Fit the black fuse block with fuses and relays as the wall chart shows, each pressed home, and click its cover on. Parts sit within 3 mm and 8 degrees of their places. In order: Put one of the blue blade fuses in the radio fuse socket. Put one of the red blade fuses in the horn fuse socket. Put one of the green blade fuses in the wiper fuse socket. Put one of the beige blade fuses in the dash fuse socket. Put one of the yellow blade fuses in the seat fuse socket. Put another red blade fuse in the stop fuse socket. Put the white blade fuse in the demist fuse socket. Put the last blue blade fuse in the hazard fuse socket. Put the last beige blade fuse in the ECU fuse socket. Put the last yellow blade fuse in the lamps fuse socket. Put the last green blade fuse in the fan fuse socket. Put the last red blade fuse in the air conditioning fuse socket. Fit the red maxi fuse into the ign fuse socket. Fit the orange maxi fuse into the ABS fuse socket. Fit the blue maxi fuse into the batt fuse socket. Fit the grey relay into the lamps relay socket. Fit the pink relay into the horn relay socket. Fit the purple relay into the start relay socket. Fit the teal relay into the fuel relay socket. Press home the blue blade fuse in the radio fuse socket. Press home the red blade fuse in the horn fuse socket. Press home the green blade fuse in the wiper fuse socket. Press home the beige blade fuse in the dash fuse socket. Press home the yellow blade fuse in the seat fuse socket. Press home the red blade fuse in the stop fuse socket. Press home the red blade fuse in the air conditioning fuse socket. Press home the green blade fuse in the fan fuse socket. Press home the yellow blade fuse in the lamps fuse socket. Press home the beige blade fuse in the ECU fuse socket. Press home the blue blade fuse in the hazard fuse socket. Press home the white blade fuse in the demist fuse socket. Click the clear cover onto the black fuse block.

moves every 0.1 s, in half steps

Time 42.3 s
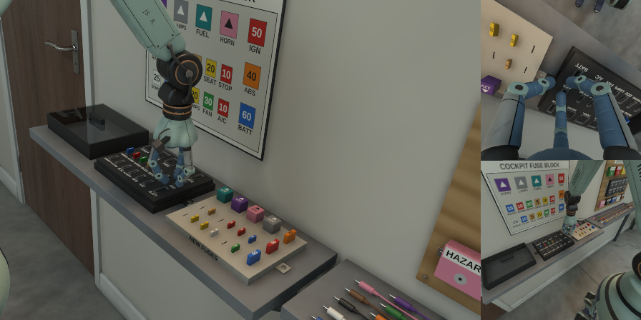C526 R478620462500600501430499571021t500481646i516509647m484510646e427492431

R551504423
R549506426
R545508434
R534508448
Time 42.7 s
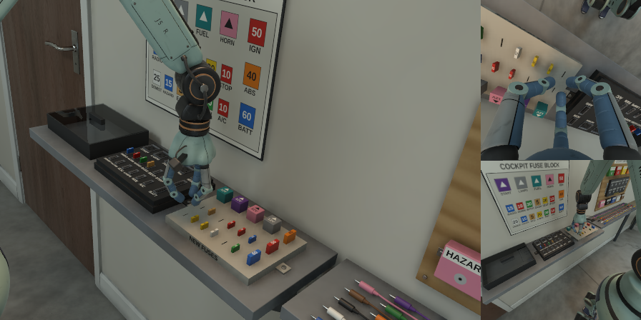C526 R488621447500600501430499571021t500481646i516509647m484510646e433493425

R524510463
R512512482
R504514495
R500514500
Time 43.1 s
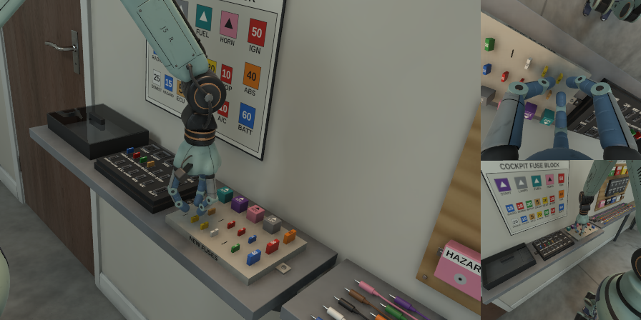C526 R491624443500600500429500571021t500481646i516509647m484510646e436495424

R500512500
hold
hold
hold
R497508500
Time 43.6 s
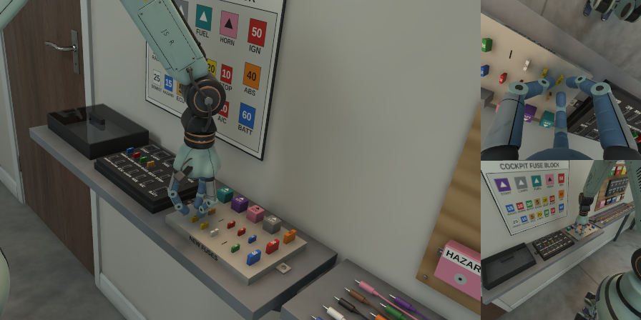C526 R491625443500600500430500571021t500481646i516509647m484510646e437496424

R497518500
R500520500
R502516501t500504500i496498500m504497500
R500512500
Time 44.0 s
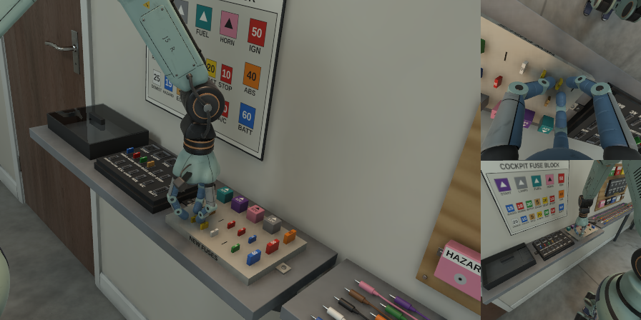C526 R491629443500600500430500571020t500482646i515509647m484509647e439498425

Rt500504500i496497500
R500502500t500504500i496497500m504498500
Rt500504500i496497500m504498500
Rt500504500i495498500m504498500
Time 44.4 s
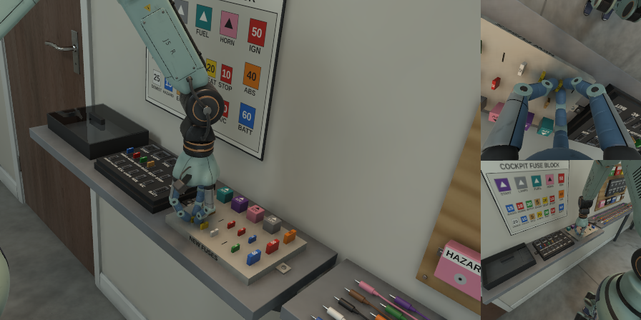C526 R491629443500600500430500571010t500487646i511506647m489507647e439498425

Rt500499500i499500500m505497500
Rt500507496i490494494m509494494
Rt500521487i475484479m524485480
Rt500532477i464478463m534480465
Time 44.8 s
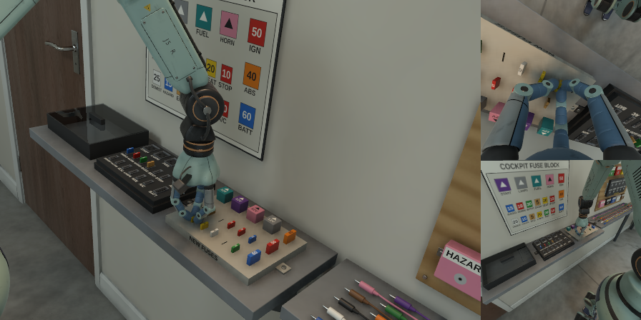C526 R491629443500600500430500571002t500488646i506504645m494504645e439498425

R500498500t500534474i465478461m534479463
R500492500t500531477i467480464m532480465
R500480500t500525484i472482473m527483474
R498472503t500523486i474483477m525484477
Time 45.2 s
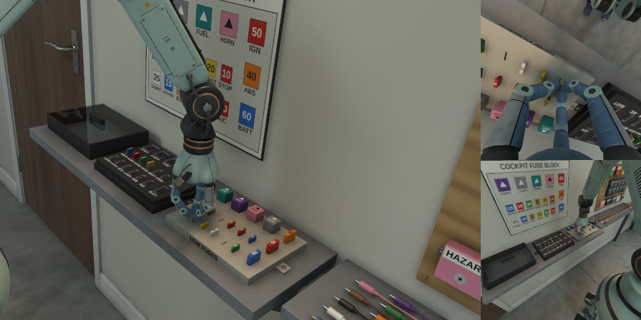C526 R491627443500600500430500571000t500490645i505505644m495504644e438497425

R487474520
R475480541i474483476
R460484563t500523485
R453486578
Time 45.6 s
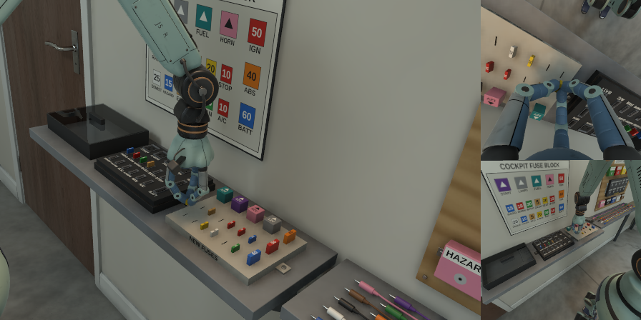C526 R485622452500600500430500571000t500489645i505505644m495504644e433494427

R450488583
R447490586
R448492584t500525484i472482474m527483475
R450494583t500523485i474483476m525484477
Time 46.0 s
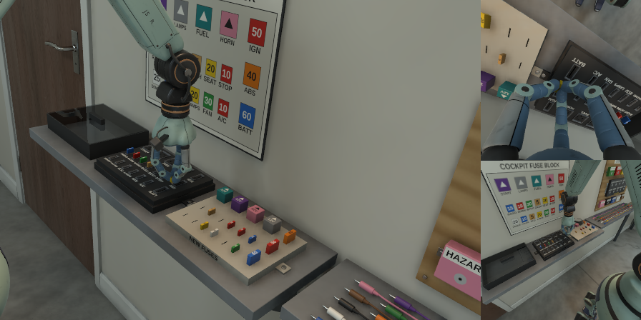C526 R474620470500600500430500571000t500489645i505505644m495504644e426493434

R450498578
R454500573
R464502555
R477506538
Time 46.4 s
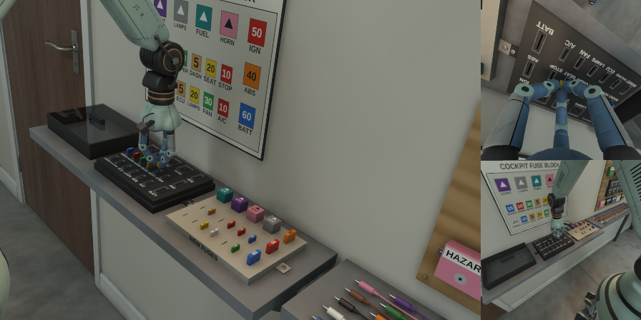C526 R464620485500600500429500571000t500489645i505505644m495504644e422495440

R489510520
R496514505
R500512500
R500512500
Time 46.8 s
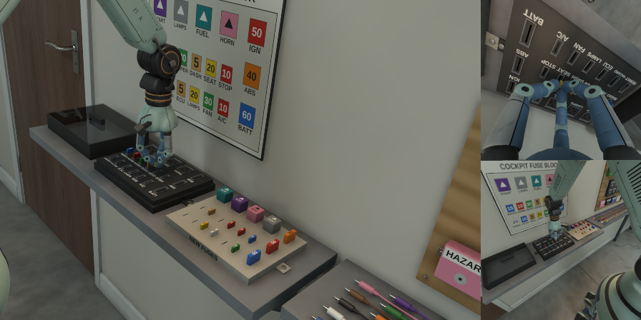C526 R463622487500600500430500571000t500489645i505505644m495504644e423496442

R500508500
R500506500
hold
R500502500
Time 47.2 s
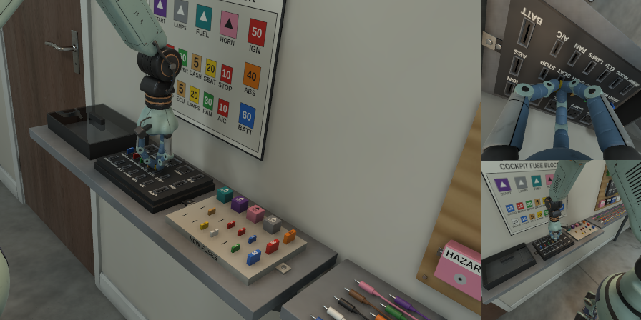C526 R463624488500600500430500571000t500489645i505505644m495504644e423497443

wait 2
R500502500
hold
R498504499
R498506499
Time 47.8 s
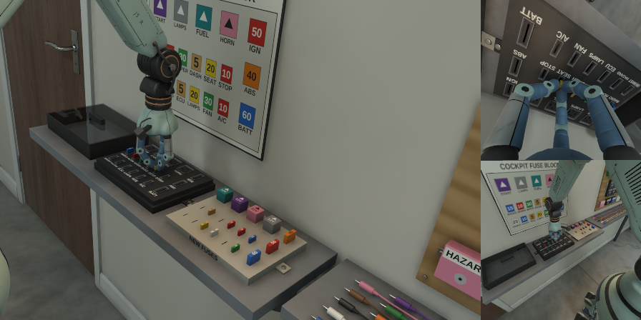C526 R463625487500600500430500571000t500489645i505505644m495504644e423497443

R500512500
R500516500
R500520500t500526482i471481471m529482472
R500524500t500529479i468480466m531480467
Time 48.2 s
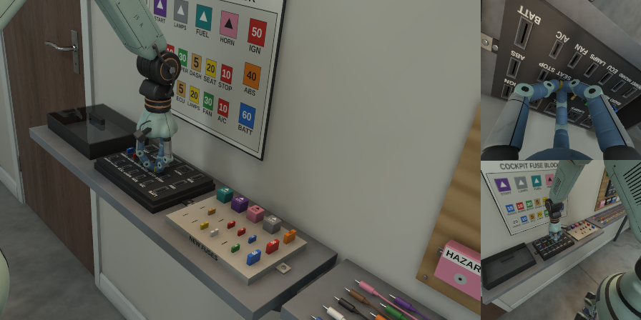C526 R463626487500600501430500571000t500490645i505505644m495505644e424498444

R500522500t500531476i465478461m534479462
R500520500
hold
hold
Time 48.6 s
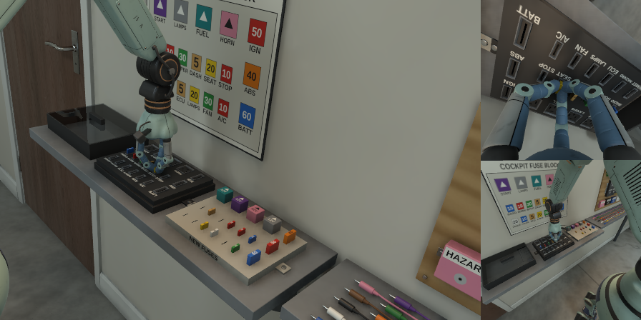C526 R463626487500600501429500571000t500490644i505505644m495505644e424498444

R500512500t500517490i480487484m520487484
R500504500t500500501i499500500m501500500
R500500500t500498500i502501500m498501500
R500500500t500496500i503502500m497502500
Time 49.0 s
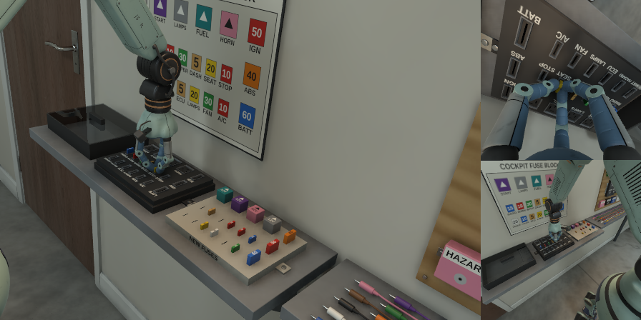C526 R463626487500600500430500571005t500488645i507506645m493506645e424498444

R500500500t500494499i506503500m494503500
R500498500t500493500i507502501m493502501
R500496500t500495502i507502502m493502502
R500496500t500498502m495501502
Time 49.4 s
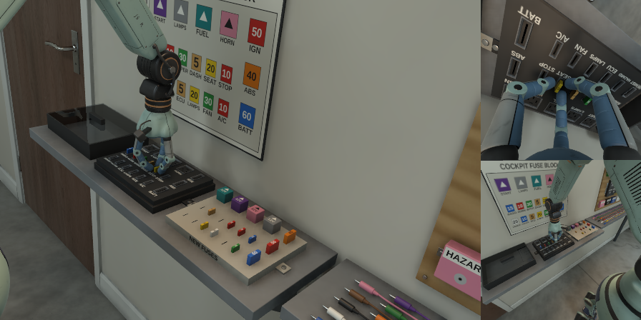C526 R463626487500600500430500571019t500481646i514509646m487509646e424498444

R500494500i503501501
R500488500m498501500
R500482500m498500500
R500478500i501500500m499500500
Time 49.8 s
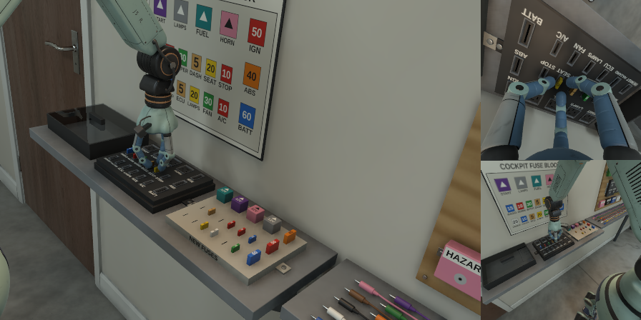C526 R463623487500600500430500571021t500481647i516509647m484509646e423497443

R500482500
R502490497
R518494484
R536494465
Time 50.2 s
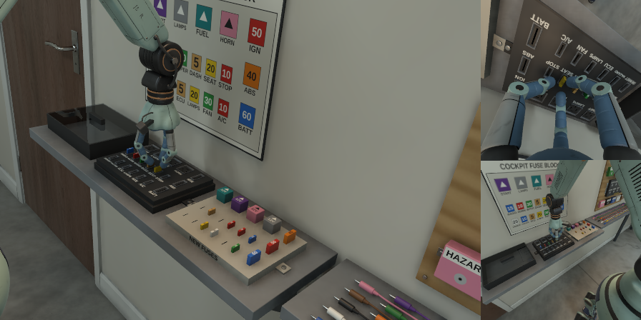C526 R465620485500600500430500571022t500481647i516509647m484509646e422495441

R556496445
R569498432
R574498426
R573498428
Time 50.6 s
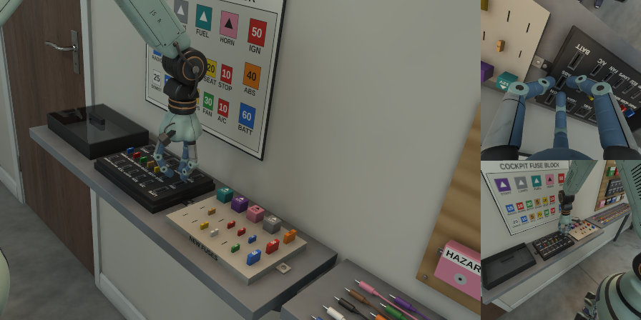C526 R480620470500600501429499571022t500481647i516509647m484509646e429495435

R573500428
R574502426
R575504425
R575504429
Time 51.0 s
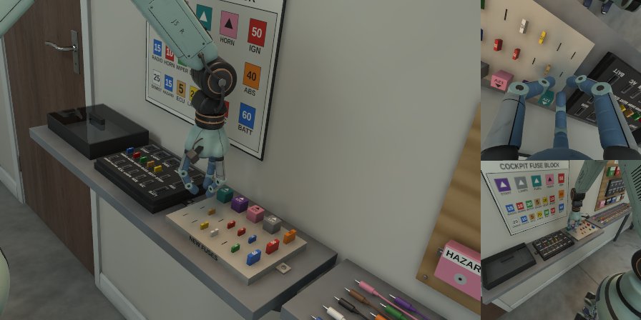C526 R496620454500600501429499571022t500481647i516509647m484509646e437497429

R570506431
R563508437
R550508450
R535508466
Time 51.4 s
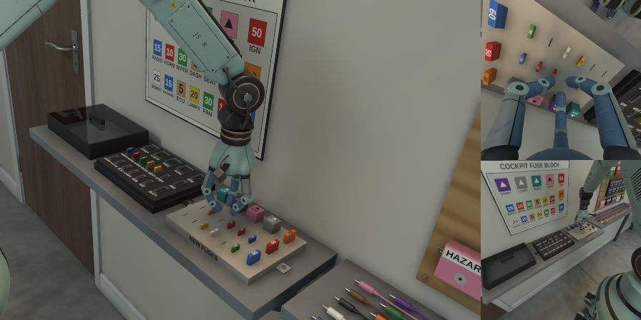C526 R509621442500600501429499571022t500481647i516509647m484509646e444502423

R518512484
R505514497
R500514500
R499512502
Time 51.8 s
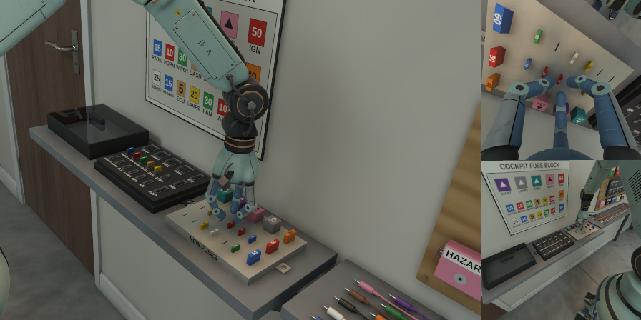C526 R510624441500600500429500571022t500481647i516509647m484509646e447504423

R500506500
hold
hold
hold
R500508500
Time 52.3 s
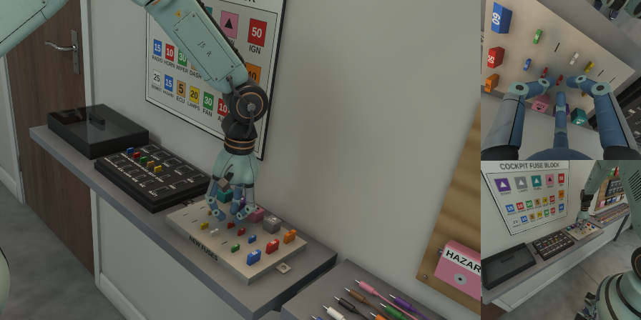C526 R510625441500600500430500571022t500481647i516509647m484509646e447504423

R500518500
R500520500
R500516500t500505500i496498500m504498500
R499510502
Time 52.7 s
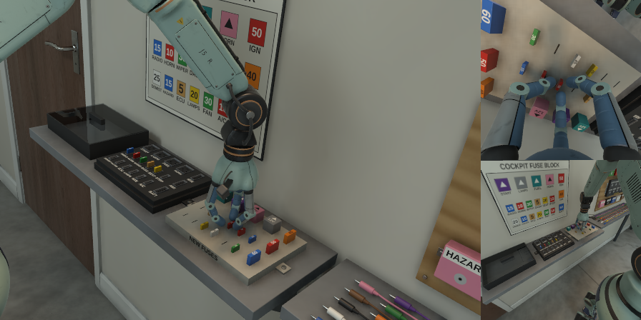C526 R510629441500600500429500571018t500483647i515509647m485509647e449506424

R500506500t500505500i496498500m504498500
Rt500505500i496497500m504498500
Rt500505500i496497500m504498500
R500500500t500505500i495497500m504498500
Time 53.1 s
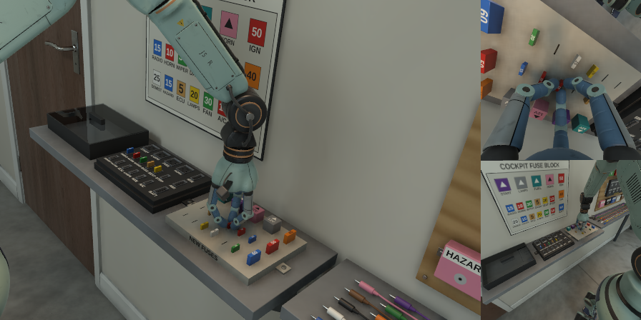C526 R510629441500600500430500571009t500488647i511506647m489507647e449506424

Rt500502499i498499499m501499499
Rt500515491i482489487m517489488
Rt500527481i468481471m531481472
Rt500534472i462477458m537477461
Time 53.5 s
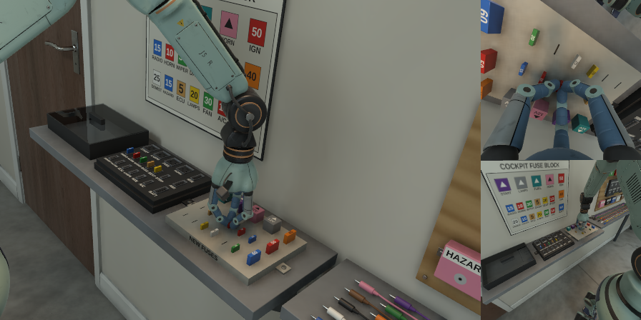C526 R510629441500600500430500571001t500490646i505506644m495506644e449506424

R499498502t500533473i466478462m534478463
R499494502t500531477i468479466m532479467
R499480502t500526482i473482474m527482475
R496470505i472481473m528481474
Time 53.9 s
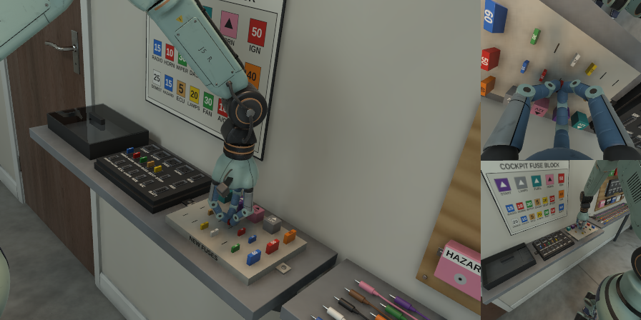C526 R510626441500600500430500571000t500491645i505506644m495506644e448505423

R481470518m527481474
R460480537t500524484i475482477m524483478
R441484558
R427486572
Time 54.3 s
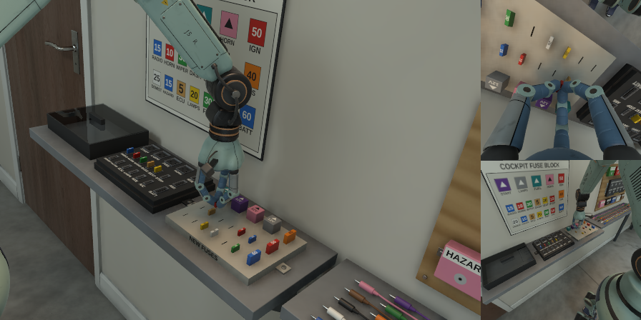C526 R500622451501600500430500571000t500491645i505506644m495506644e442500426

R423488577
R422490579
R422494579t500525483i473482475m526482476
R422496576
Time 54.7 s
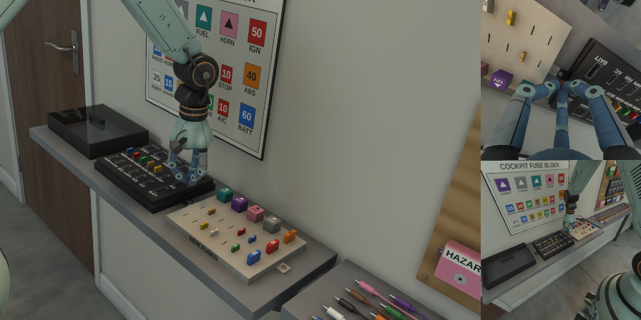C526 R483620468501600500430500571000t500491645i505506644m495506644e432496433

R425498571
R431500568
R448502553
R464504535
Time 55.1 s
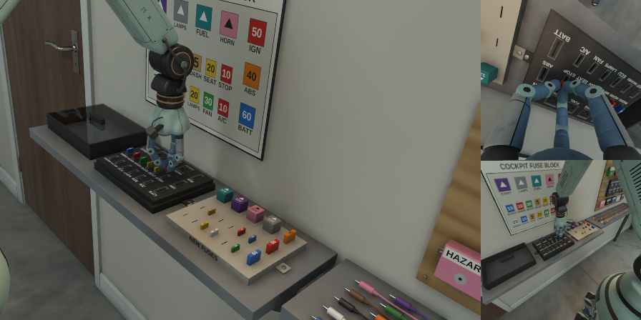C526 R470620481501600500430500571000t500491645i505506644m495506644e425495438

R483510518t500524484i475482477m525483478
R495514506
R500514500
R500510500
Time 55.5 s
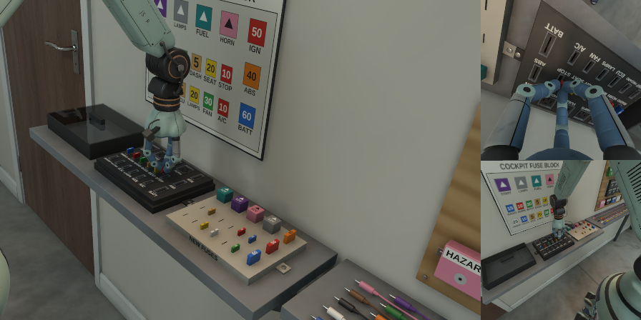C526 R468623482500600500430500571000t500491645i505506644m495506644e425496440

R500508500
R500506500
hold
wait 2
R501502498
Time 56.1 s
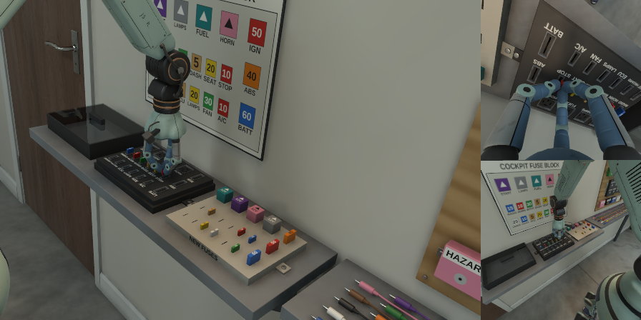C526 R468624482500600500430500571000t500491645i505506644m495506644e426497441

R501504498
R501506498
R500506500
R500512500
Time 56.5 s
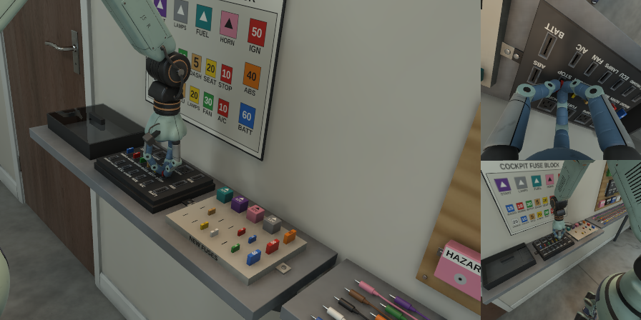C526 R469625482500600500430500571000t500491645i505506644m495506644e426497441

R500516500
R500520500t500527481i472481472m528481473
R500526500t500530478i469479467m531479468
Rt500532475i466477463m533478464
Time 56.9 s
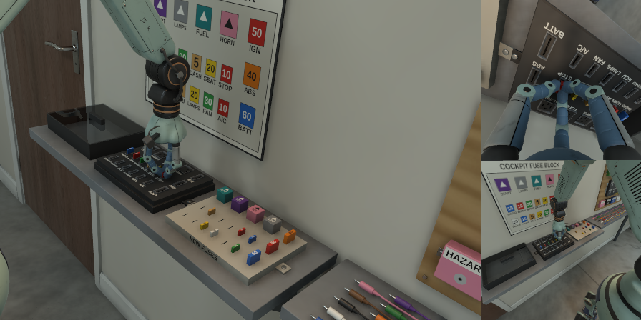C526 R469626482500600501430500571000t500491645i505506644m495506643e427498442

hold
hold
R500512500t500517490i480487485m519487485
R500504500t500500501i499500500m501500500
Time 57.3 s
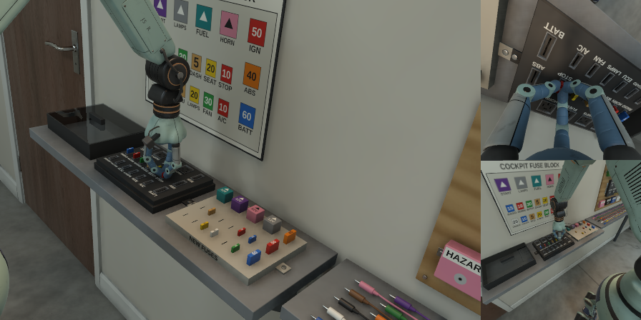C526 R469626482500600501430500571000t500492645i505506644m495506643e427498442

R500502500t500498500i502501500m498501500
R500500500t500496500i503502500m497502500
Rt500494499i506502500m495502500
R500498500t500492500i507501501m493501501
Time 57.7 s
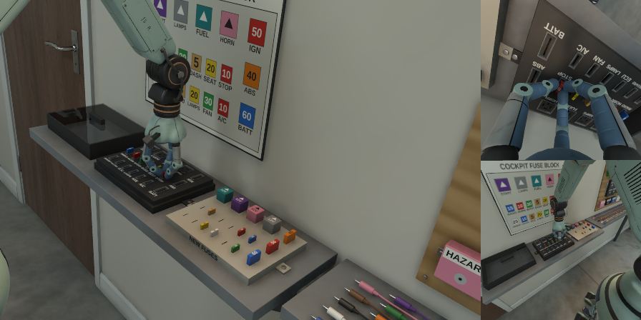C526 R469626482500600500430500571009t500487645i509508644m492508644e427498441

Rt500494501i507501502m493501502
R500496500m494501502
R500494500i503501501
R500488500
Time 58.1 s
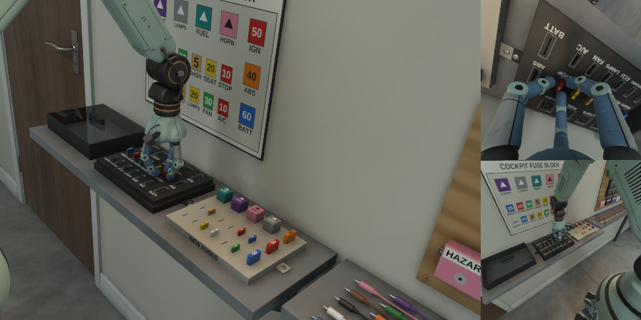C526 R469625482500600500430500571021t500481646i515509646m485510646e426498441

R500480500
R500476500
R500482500
R502490497
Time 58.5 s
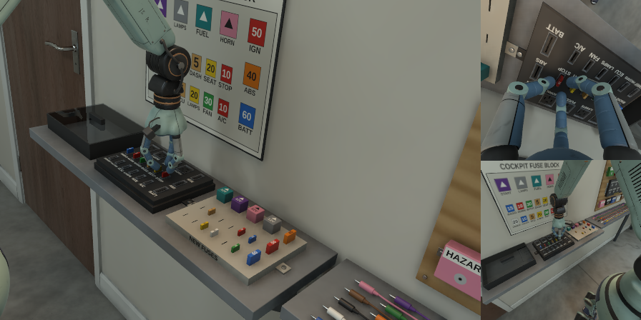C526 R469621482500600500430500571022t500481646i516510646m484510646e425495439

R512494482
R526496462
R539496442
R547498428
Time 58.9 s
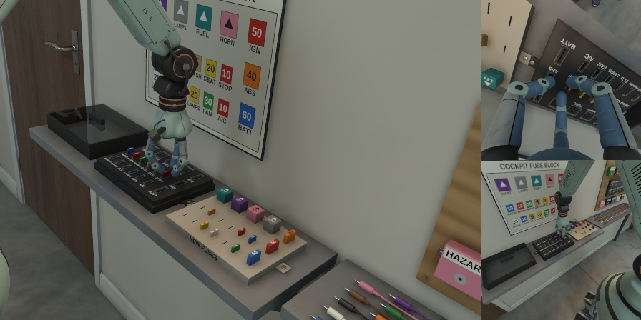C526 R474620474500600501430500571022t500481646i516510646m484510646e426494436

R552498422
R552500422
R551500423
R550502425
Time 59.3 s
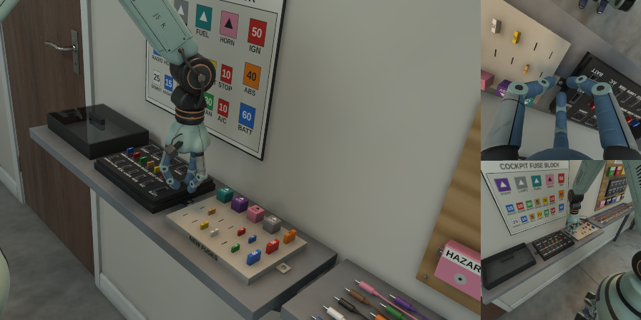C526 R485620457500600501430499571022t500481646i516510646m484510646e432494429

R551504423
R551504423
R547504428
R544506432
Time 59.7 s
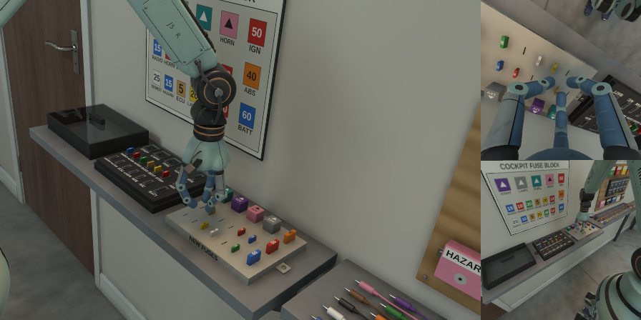C526 R496620441500600501429499571022t500481646i516510646m484510646e438495422

R534508448
R526508464
R512512482
R502516494
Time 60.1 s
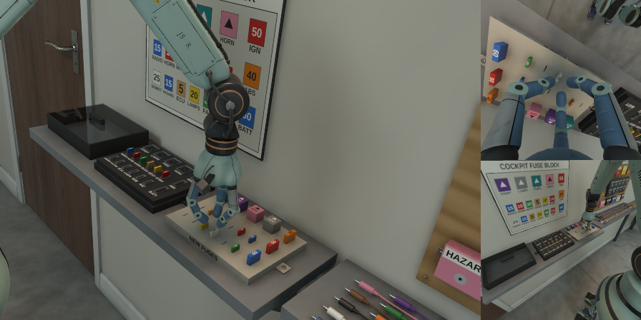C526 R502623432500600501429500571022t500481646i516510646m484510646e442497419

R500514500
R500510500
R500506500
hold
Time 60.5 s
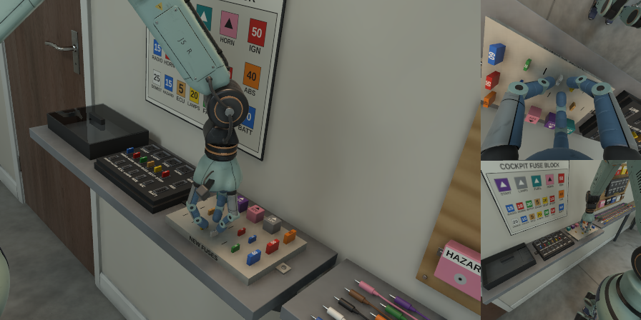C526 R502625432500600500430500571022t500481646i516510646m484510646e443499419

hold
R500510500
R500518500
R500520500
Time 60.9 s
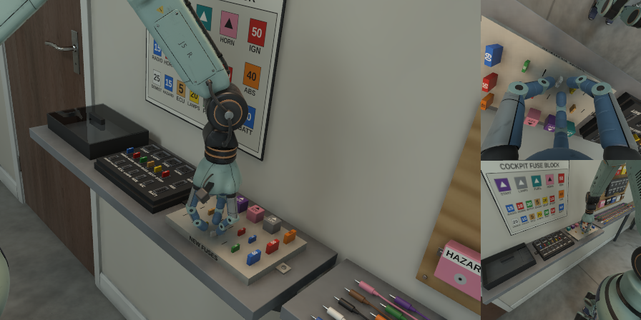C526 R502627432500600500430500571022t500481646i516510646m484510646e444500420

R500516500t500505500i496497500m503498500
R499510502
R499506502t500505500m503497500
Rt500505500i496497500m503497500
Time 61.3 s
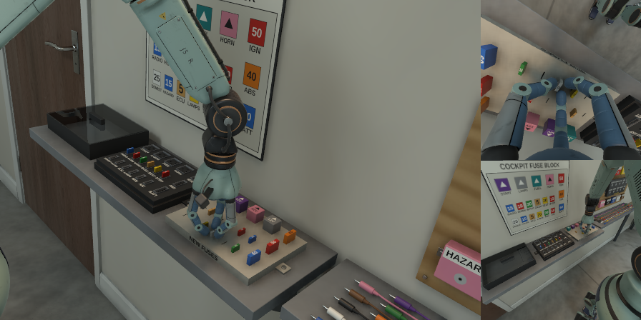C526 R502629432500600500429500571014t500485646i513507646m487508646e445501420

Rt500505500i496498500m503498500
Rt500505500i496498500m504498500
Rt500501499i498499499m501500499
Rt500514492i482489488m517490489
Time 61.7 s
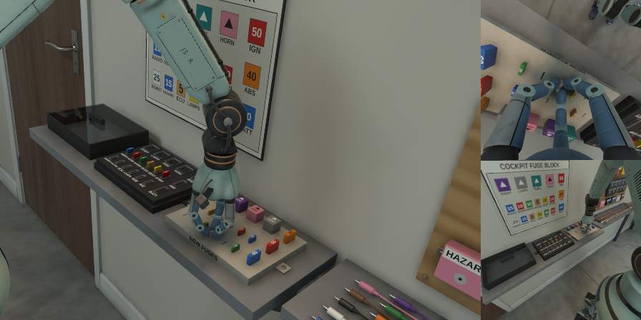C526 R502629432500600500430500571009t500488647i511507647m489507647e445501420

Rt500526482i468481472m531481473
Rt500534473i462477459m536478462
R500498500i467478463m531479466
R500494500i466478462m533479464
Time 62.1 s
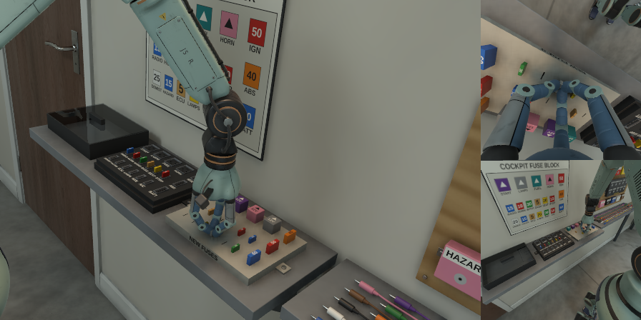C526 R502629432500600500430500571000t500491645i505505644m495505643e445501420

R500480500t500532475m533479465
R500470500
R500472500
R498482503
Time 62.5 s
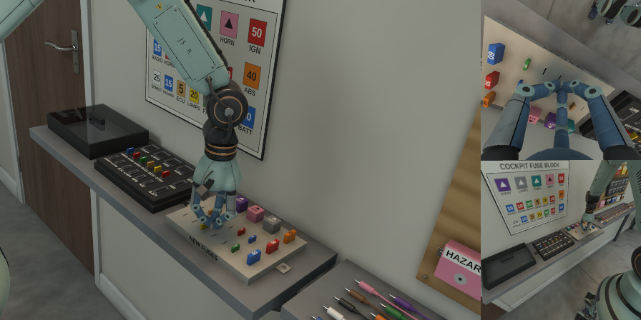C526 R502624432500600500430500571000t500491645i505505644m495506643e443498419

R483492518
R464494535
R445494553
R433494564
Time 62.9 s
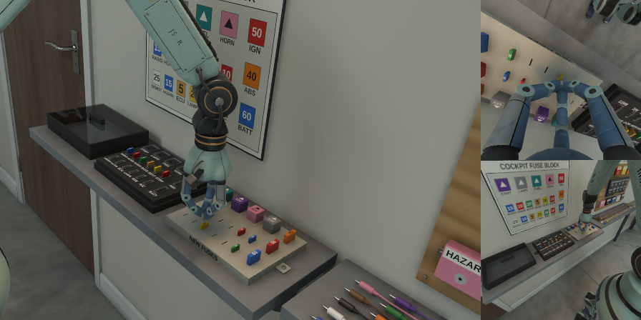C526 R495623439500600500430500571000t500491645i505505644m495506643e438495422

R428494571
R428496571
R431496570
R428494571
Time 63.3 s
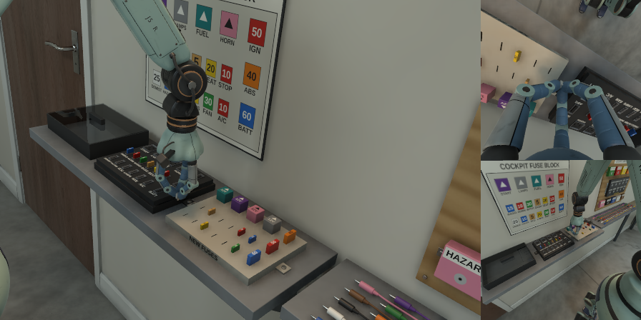C526 R479622455501600500430500571000t500491645i505505644m495506643e429492428

R428494571
R428494571
R428496571
R428498571
